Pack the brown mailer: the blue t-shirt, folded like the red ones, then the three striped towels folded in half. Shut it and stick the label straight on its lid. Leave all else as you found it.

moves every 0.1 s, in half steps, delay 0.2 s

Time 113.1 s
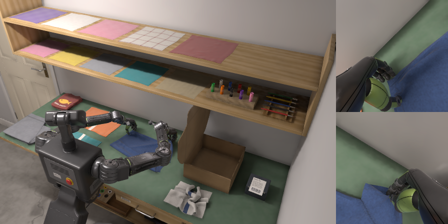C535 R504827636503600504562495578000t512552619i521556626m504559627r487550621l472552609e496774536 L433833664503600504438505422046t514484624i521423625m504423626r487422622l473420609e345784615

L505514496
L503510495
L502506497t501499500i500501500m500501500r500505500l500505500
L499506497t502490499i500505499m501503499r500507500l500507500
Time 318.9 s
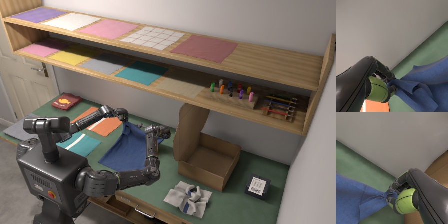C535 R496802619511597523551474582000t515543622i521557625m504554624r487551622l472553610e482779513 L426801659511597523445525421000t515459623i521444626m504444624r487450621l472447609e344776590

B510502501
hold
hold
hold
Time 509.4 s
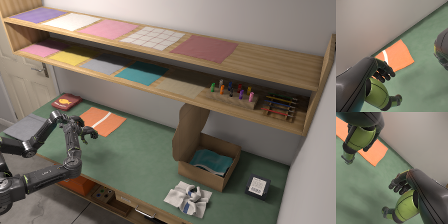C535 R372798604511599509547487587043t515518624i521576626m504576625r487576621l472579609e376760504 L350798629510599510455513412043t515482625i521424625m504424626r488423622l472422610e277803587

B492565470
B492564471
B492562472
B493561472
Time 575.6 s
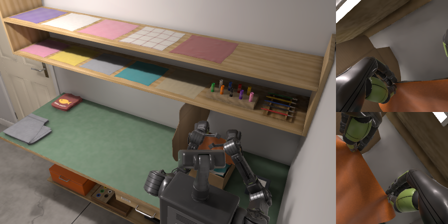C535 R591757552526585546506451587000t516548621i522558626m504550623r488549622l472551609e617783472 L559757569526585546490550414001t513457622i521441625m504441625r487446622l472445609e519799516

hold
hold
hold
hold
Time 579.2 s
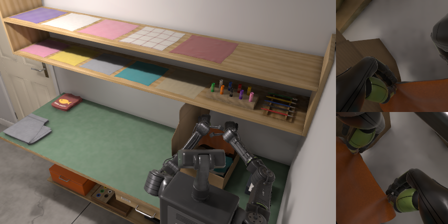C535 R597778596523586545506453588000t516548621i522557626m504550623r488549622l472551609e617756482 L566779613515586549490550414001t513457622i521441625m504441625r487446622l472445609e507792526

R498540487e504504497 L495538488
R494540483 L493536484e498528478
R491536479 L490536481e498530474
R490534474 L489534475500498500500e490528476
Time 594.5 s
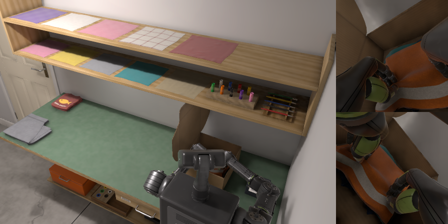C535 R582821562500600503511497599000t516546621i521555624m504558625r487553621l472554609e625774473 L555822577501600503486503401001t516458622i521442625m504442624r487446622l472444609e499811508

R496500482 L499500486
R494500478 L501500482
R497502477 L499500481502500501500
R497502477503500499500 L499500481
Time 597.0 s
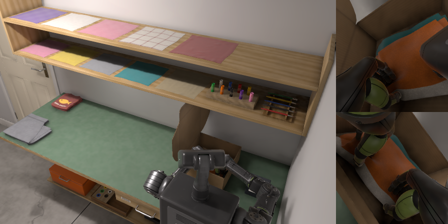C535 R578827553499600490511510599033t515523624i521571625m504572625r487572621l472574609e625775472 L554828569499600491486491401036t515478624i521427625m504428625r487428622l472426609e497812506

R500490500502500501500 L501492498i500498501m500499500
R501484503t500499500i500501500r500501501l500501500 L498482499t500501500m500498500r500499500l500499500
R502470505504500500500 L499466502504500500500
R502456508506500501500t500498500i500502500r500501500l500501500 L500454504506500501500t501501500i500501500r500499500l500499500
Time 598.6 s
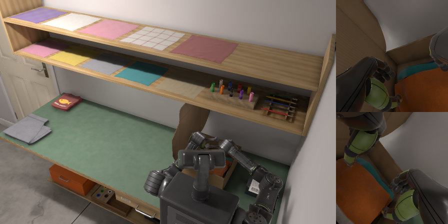C535 R583797567506599512512487599043t515518625i521576625m504576625r487576622l472578609e626762476 L555797583506599512490513401043t515482624i521424626m504424625r487424622l472422609e503802518

R502498497 L502498497
hold
B499500500
B493500500
B482500499
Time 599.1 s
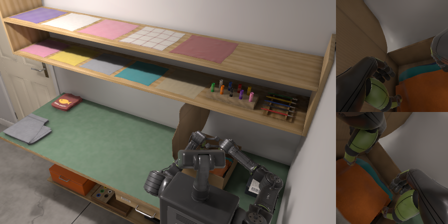C535 R584797567506599512511487599043t515518625i521576625m504576625r487576622l472578609e626761476 L556797583506599512490513401043t515482624i521424626m504424625r487424622l472422609e503802518

B470499499
B458499498
B448499498
B441499497
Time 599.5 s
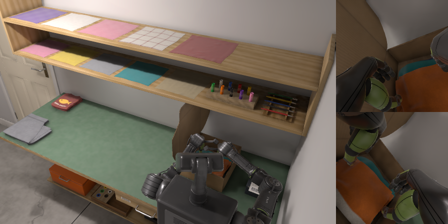C535 R579797557506599512512487599043t515518625i521576625m504576625r487577622l472578609e621761465 L551797573506599512490513401043t515482624i521424626m504424625r487424622l472422609e497802508

B437499498
B436500498
B438500497
B441499497
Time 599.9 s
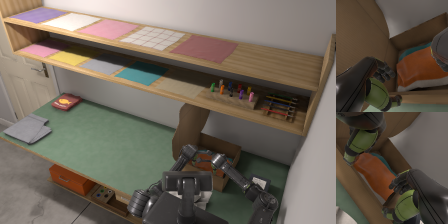C535 R566796532506599512512487598043t515518625i521576625m504576625r487577622l472578609e608761441 L538796549506599513489513401043t515482624i521424626m504424625r487424622l472422609e485802485

B448499498
L503498499 B457499498
B468499499
B480500499
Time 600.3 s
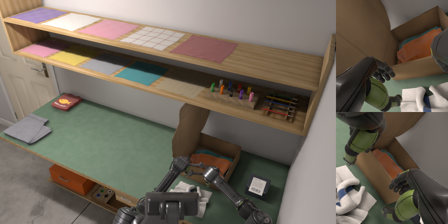C535 R556796512506599512513487598043t515518625i521576625m504576625r487577622l472578609e597761421 L528796528507599513488513402043t515482624i521424626m504424625r487424622l472422609e475802465

hold
hold
hold
hold
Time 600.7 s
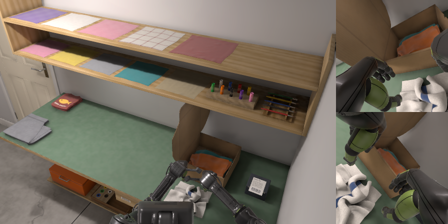C535 R554797508506599512513487598043t515518625i521576625m504576625r487577622l472578609e594761416 L526797524507599512488513402043t515482624i521424626m504424625r487424622l472422609e472802461

hold
hold
hold
hold
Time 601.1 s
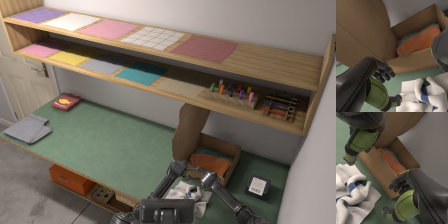C535 R554797508506599512513487598043t515518625i521576625m504576625r487577622l472578609e595761416 L526797524506599512488513402043t515482624i521424626m504424625r487424622l472422609e472802461

hold
hold
R498502492t500499500i500501500m500501500r500501500l500501500 L494502494t500501500i500499500m500499500r500499500l500499500
R495510484t500498500i500502500m500502500r500502500l500502500 L484508491500502500500t500502500i500498500m500498500r500498500l500498500
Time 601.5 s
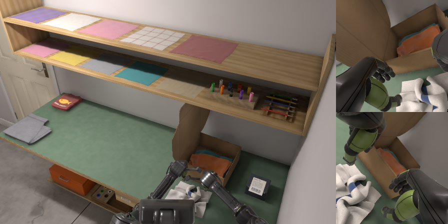C535 R554797508506599512513487598043t515518625i521576625m504576625r487577622l472578609e595761416 L526797525506599512488513402043t515482624i521424626m504424625r487424622l472422609e472802461

R493522476497500501500 L470520488499502502500
R490534469496500503500t500497500i500503500m500503500r500503500l500503500 L459530487496502503500t500503500i500497500m500497500r500497500l500497500
R489544466496500503500 L451544484496504503500
R490552465496502503500t500497500i500503500r500502500l500502500 L450550483496506503500t500502500m500498500r500498500l500498500
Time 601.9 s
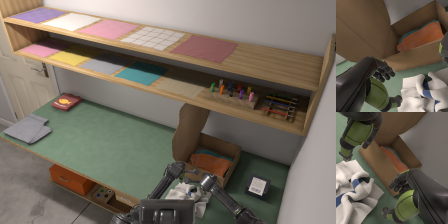C535 R552802504505599511513489598047t515516625i521578625m504578625r487579622l472580609e596765414 L520801523506599511487512402047t515484624i521422626m504422625r487421622l472419609e466805458

R493558467494504503500 L452556487495510504500
R498560471493508505500i500501500 L455560491494514506500
R501562478494514506500e496528491 L460564494494520506500
R503564483494516506500 L469566494494522506500
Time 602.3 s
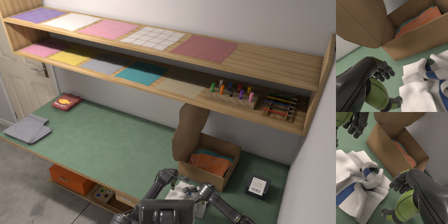C535 R551814497503600506517493598052t515513625i521580625m504580625r487580622l472582609e597772411 L510814520503600507479508403051t515486624i521420626m504420625r487420622l472418609e454811452

R501558489495510504500 L483562497495520504500
R498550495497506501500 L495554497496516503500
R499534497 L499540497497510501500
R499520497497502501500 L501524498
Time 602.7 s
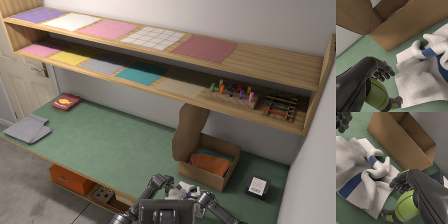C535 R551828495501600503525497597052t515513625i521580625m504580625r487580622l472582609e595778410 L505828520501600503465503407051t515486624i521420626m504420625r487420622l472418609e446813447

R501508498 L501510498500502500500
R501500498500500500500
hold
hold
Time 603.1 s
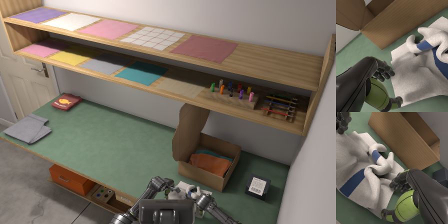C535 R551831495500600501526499597052t515513625i521580625m504580625r487580622l472582609e593779410 L505832520501600502462502407051t515486624i521420626m504420625r487420622l472418609e446813446

R501502498 L499500497
R499508497 L499506497
R499514497 L501514498
R499518497 L502518497
R499516497 L502516497i500499500
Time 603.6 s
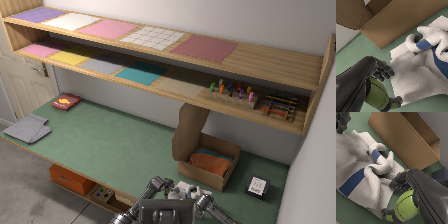C535 R551832495501600501526499597052t515513625i521580625m504580625r487580622l472582609e593780410 L505833520501600502462502407051t515486624i521420626m504420625r487420622l472418609e445813445

R499512497 L502512497
hold
Rt501501500r500496500l500496500 Lt501499500i501500500r500504500l500504500
Rt501509499i500496500m500498500r500495500l500495500 Lt501492500i500504500m500502500r500506500l500506500
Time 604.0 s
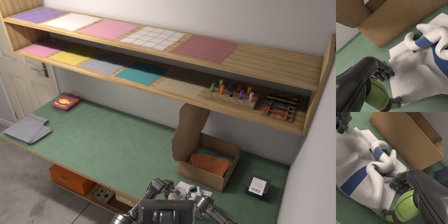C535 R550835495501600502526498596052t514513624i521580625m504580625r487580622l472582609e592781410 L505835520501600503462503407051t515486624i520420625m504420625r487420622l472418609e445814444

Rt502517498i500492500m500496500 Lt501484498i500508499m500504499
Rt502522496i500489499m500495499 Lt501479497i500511499m500506499l500503500
R499504497502500501500t502520496i500488498m500494499r500497500l500497500 Lt501482496i500512498m500507499r500504500l500503500
Rt501514497i500487498m500493499r500495500l500495500 Lt501488497i500513498m500507499r500505500l500505500
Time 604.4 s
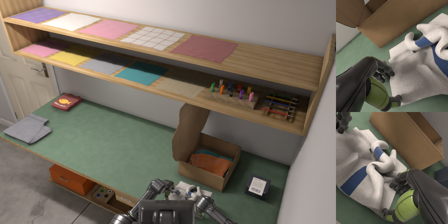C535 R551835496501600502526498596043t515520624i521579625m504579625r487576622l472578609e592781410 L505835520501600503462503407039t515476623i520422625m504423625r487425622l472423609e445814444

Rt500508499i500489499m500493500r500494500l500494500 Lt501493498i500514498m500506499r500506500l500506500
Rt500506499i500490499m500493500r500494500l500494500 L499506490499500502500t500496499m500505499r500505500l500505500
Rt500505499i500491499m500494500r500495500l500495500 Lt499511504i501499501m500498501r500502500l500502500
R499502493500500500500t500505499i500491499m500494500r500495500l500495500 Lt499505503i501500500m500499501r500501500l501501500
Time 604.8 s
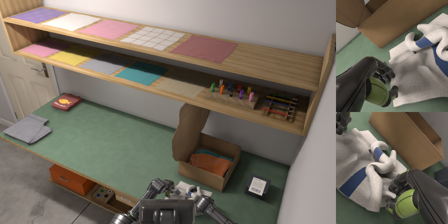C535 R550835496500600503526497596017t516538621i521569625m504571624r487570622l472572609e592782409 L505835521501600503463504407016t517461620i520429624m504431624r487431622l472429609e445814444

Rt500504499i500493498m500495499r500495500l501495500 Lt499510504i501499501m500498502r500501500l501502500
Rt500504499i500493498m500495499r500495500l501496500 L501504494t500498500i500504500m500502500r500502500
Rt500505499i500493498m500495499l500496500 Lt501490497i500508499m500504499l500502500
Lt501484495i500511498m500506499r500502500l500502500
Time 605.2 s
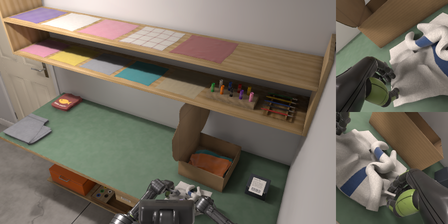C535 R550835496501600504526496596007t517542620i521562624m504566624r487564622l472566609e593782409 L505835520501600504463504407024t516468623i521429625m504430625r487433622l473431609e445814444

R500500496500500500500r500498500 Li500511498m500505499r500502500
Rt500506498i500493498m501496499r500498500l500498500 Li500511498r500502500l500502500
Rt500505499i500493499 Lt500496499i500510498m500503500r500503500l500503500
Rt500504499i500494499m500496500r500498500 Li500509498m500503500r500503500
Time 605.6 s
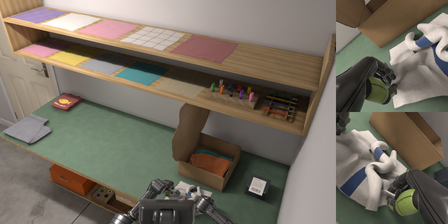C535 R550835496501600504526496596005t517543620i521562624m504564624r487561622l472563609e593782409 L505835520501600504463504407004t516454619i521433625m504436624r487435622l473433610e445814444

R500502496t500502500m500497500l500499500 L499504493500500500500l500503500
Rt499500500i500495499r500498500l500498500 Lt500499500r500502500
Rt499498501i500497500m500498500 Lt500502501i500505499r500502500l500502500
Rt499497501 L500502496t499505502i500503500m501500500
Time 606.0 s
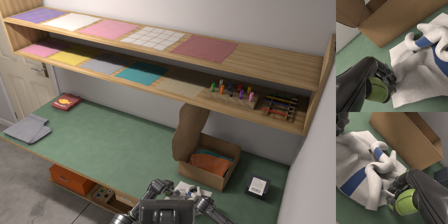C535 R550835496501600504526496596005t517542621i521561625m504562625r487559622l472561609e593782409 L505835520502600504463505407001t516453619i521437624m504438624r487438622l473436610e445814444

Rt499502500i499495499m500497500r500499500 L500496496t499508503i500501500m500499500r500499500l500499500
Rt500505499i499494498m500496499r500499500l500499500 L501488494t499513504i500498501m500496501r500495500l500495500
Rt501511496i499491497m500494498 L499482493500502500500t499523503i500490500m500488501r500487500l500490500
R501502494t501512495i500490497r500498500l500498500 L497478489504502497500t499514502i500496501m500496501r500494500l500494500
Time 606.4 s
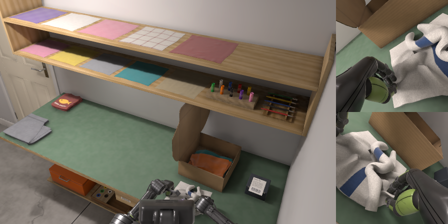C535 R550835496501600504526496596006t516540622i521561625m504562625r487558622l472560609e593782409 L505835520502600504463504407006t516458622i521437625m504437624r487439622l473437610e445814444

Rm500494498 L494482485t500520500i500485500m500487500r500489500l500487500
L493488484t500513500m500490500r500489500l500488500
Rt501511496 L493500484
Ri499490497 L495510488l500495499
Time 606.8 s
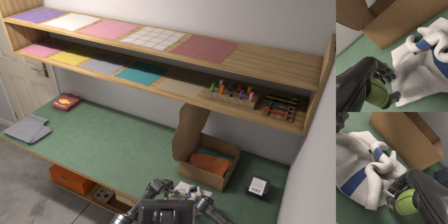C535 R550835496501600504526496596003t516542622i521560625m504560625r487556622l472558609e593782409 L504831518503600505462506408038t515479624i521426626m504426625r487428622l472425610e443814443

Rl500499500 L498514492502498501500
Rt501512495m500495498r500499500 L500516496
L501514498500500500500
L501508498t500498500i500503500m500502500r500502500l500502500
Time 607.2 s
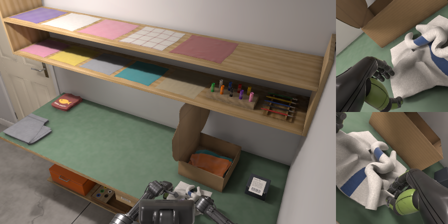C535 R550835496500600504526496596003t516542622i521560625m504560625r487555622l472557609e593782409 L503834516502600506463506407052t515487624i521419625m504420625r487420622l472417609e442815440

L501504498t500491500i500504500r500505500l500506500
L500502500t501484498i500507499m500504499
Ri500489496m501495498 Lt502478496i500511499m500505499r500504500
L501502498t501482496i500511499m500506499r500504500l500503500
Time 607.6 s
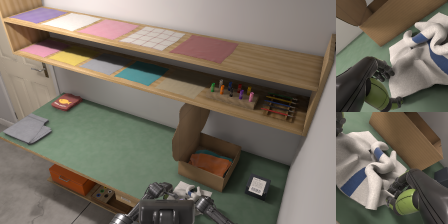C535 R550835496500600504526496596003t516542622i521560625m503560625r487554622l472557609e593782409 L503836516503600506463507408047t515483624i521421625m504421625r487422622l472421609e442815440

L503500499t501487497i500510499m500506499r500505500l500504500
L503500499500500500500t500493499i500509499m500506500r500506500l500506500
Lt500495499i500507499m500505500r500505500l500506500
L501498498t500496499i500507499m500505500r500505500l500505500
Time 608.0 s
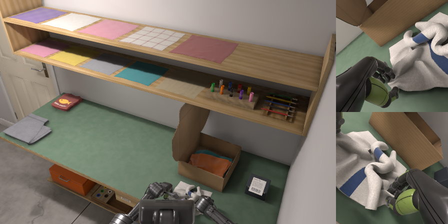C535 R550835496500600504526496596002t517542622i521559625m504559625r487554622l472557609e593782409 L503836517503600506463507407018t516462620i521431624m504428624r487428622l472426609e442815440

L502498501502500501500t500495499i500506499m500505499r500505500l500504500
Li500506499r500504500l500504500
Lt500495499i500506499m500503500r500503500
L501498498t500495499i500506499m500503500r500503500l500503500
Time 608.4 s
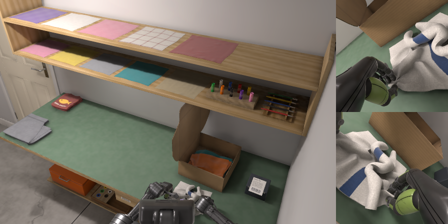C535 R550835496500600504526496596002t517542622i521559625m504559625r487554622l472557609e593782409 L504836518503600507463507408008t516459620i521436624m504434624r487434622l472432609e442815440

R500502496 L502498501t500495499i500506499m500503500l500503500
Lt501495499i500506499m500503500r500503500
Li500506499m500503500r500503500l501503500
Lt500496499
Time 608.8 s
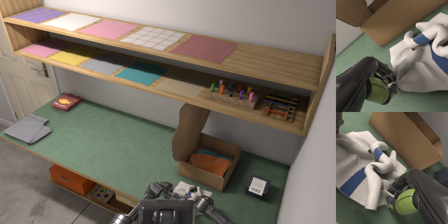C535 R550835496500600504526496596002t517542622i521559625m504559625r487554622l472557609e593782409 L504836518503600507463507408004t516457620i521438624m504437624r487438622l472436609e443815441

Lt500499500i500504499r500502500l500502500
Lt499502501i500503500m500500501r500502500l500502500
L501500498i500502500
Lt500497500i500505499m500501500
Lt500495498i500506498m500503499r500501500l500501500
Lt501490496i499508497m500504498r500501500l500501500
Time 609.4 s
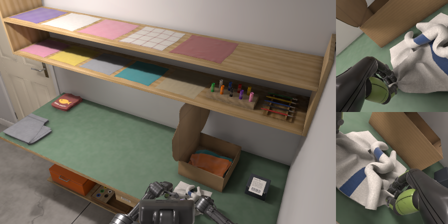C535 R550835496501600504526496596002t517542622i521559625m504559625r487554622l472557609e593782409 L504836518503600507463508408003t516457621i521440625m504440624r487442622l472440609e443815441

Lt501490496i499509497m500504499l500502500
L501498498r500501500
hold
Lt501490496r500501500
Lm500503499
Lt501489496i500509497
hold
Lr500501500
Li500510497l500501500
hold
R500498496 L498496499
R500492496 L493492501m500504499
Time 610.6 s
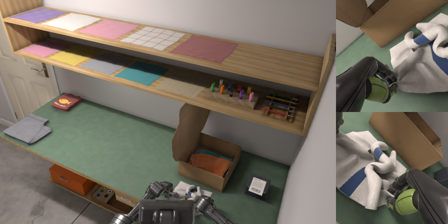C535 R550835496501600504526496596002t517542622i521559625m504559625r487554622l472557609e593782409 L504835518503600507463507408001t517457622i521440625m504441624r487444622l472442609e443815441

R499480497501500498500 L485482506t500489496i499510497
R501468498501502498500 L479474509501502498500r500501500
R500460500501502498500e504478509 L474466510t500488495l500501500
R498454499503502499500e506476510 L470462513i499511496
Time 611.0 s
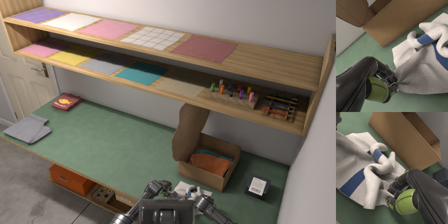C535 R550831496501600504527496596002t517542622i521559625m504559625r487554622l472557609e593781409 L501832520503600507462508408001t517457622i521440625m504442625r487445622l472443609e441814442

R498452499504504497500 L472458514r500501500
R500454500 L474456513502502501500
R500452500503502499500 L477454512503502499500
R501454498504502497500 L478458511
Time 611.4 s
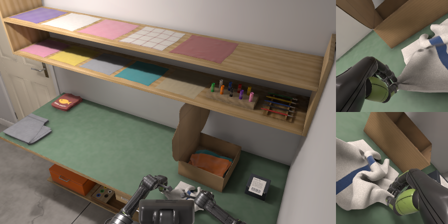C535 R550822496503600506529494596002t517542622i521559625m504559625r487554622l472557609e594776411 L495824523503600508461508408001t516457622i521440625m504442625r487446622l472444609e437811446

R500452500504502497500 L479456509503502499500
R500452500504502497500 L482454508504502497500
R498452499505502498500 L482454508504502497500
R498452499505504498500e503476506 L483454506505502498500
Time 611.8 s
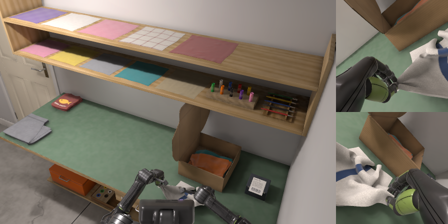C535 R550812497504600508530491595002t517542622i521559625m504559625r487554622l472557609e595772413 L490815526505599509461510409000t516456622i521440625m504442625r487446622l472444609e434808449

R500454500505504498500e499474511 L483454506505502498500
R500454500505502498500 L484454507505502498500
R500454500504502497500 L484452507505502498500
R500452500504502497500 L484450507505502498500
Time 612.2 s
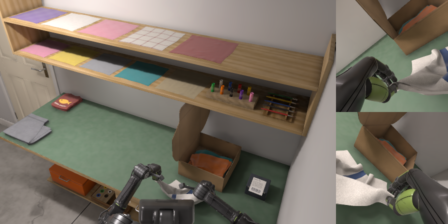C535 R550802497506599512532487594002t517542622i521559625m504559625r487554622l472557609e595768414 L486806528506599513459514410000t516456622i521440625m504442625r487446622l472444609e432804452

R498452499505502498500 L484450507504502497500
R498454499506502497500 L487450507504502497500
R500454500506502497500 L490450506505502498500
R500454500505502498500 L488450505505502498500
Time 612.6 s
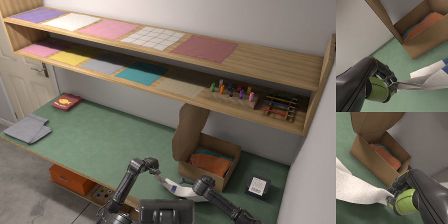C535 R549792498508598516533483593002t516542622i521559625m504559625r487554622l472557609e595763416 L483795530508598516458518411000t516456622i521440625m504442625r487446622l472444609e430800456

R502452501505504498500e498472508 L490448506505502498500
R500454500 L493446505505502498500
R501452498504502497500 L493446505505502498500
R500454500506502497500 L494446503504502497500
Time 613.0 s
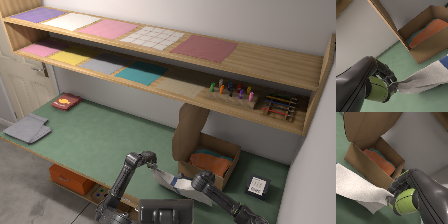C535 R549783499509598519535479591002t516542622i521559625m504559625r487554622l472557609e595758417 L481785532509598520457522412000t516456622i521440625m504442625r487446622l472444609e430796461

R500458500505502498500 L496450503504502497500
R501464498504502497500 L497456501504502497500
R501472498503502499500 L500468500503502499500
R501482498 L501478498
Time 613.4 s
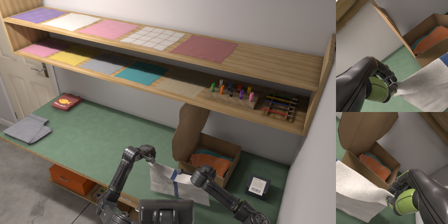C535 R549774499512597522536475590002t516542622i521559625m504559625r487554622l472557609e594754418 L480774533512597522456525414000t516456622i521440625m504442625r487446622l472444609e430791465

R501490498 L501488498
R501494498501500498500
hold
hold
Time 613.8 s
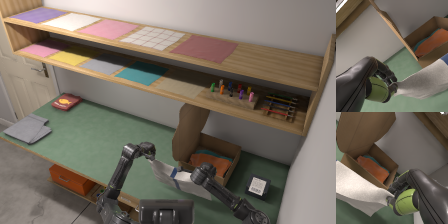C535 R549772499512597523536475590002t516542622i521559625m504559625r487554622l472557609e593753419 L480772533512597522456525414000t516456622i521440625m504442625r487446622l472444609e430789466

hold
hold
hold
hold
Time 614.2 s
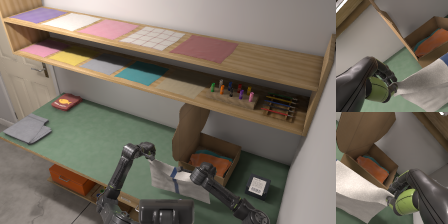C535 R549772499512597523536474590002t516542622i521559625m504559625r487554622l472557609e593753419 L480772533512597522456525414000t516456622i521440625m504442625r487446622l472444609e430789466

hold
hold
hold
B500504500
